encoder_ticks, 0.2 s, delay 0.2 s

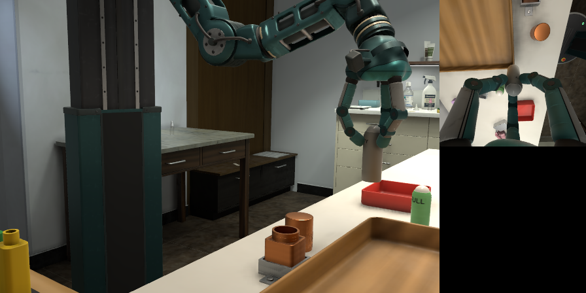R joints -21 31 81 -24 -80 -144, 579 145 184, 0 0 -100, -95 30 0, 26, tips 0 -19 152, 19 11 152, -19 11 152. Torso joints 838. Base. Camera 1000 -491 274, -79 60 -15, 60 80 1
1808,2404,2967,1775,1138,412,26,0,-19,152,19,11,152,-19,11,152,838,0,0,2048

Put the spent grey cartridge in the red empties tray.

1804,2404,2970,1772,1135,415,11,0,-6,145,0,2,143,0,0,142,838,6,1,2167
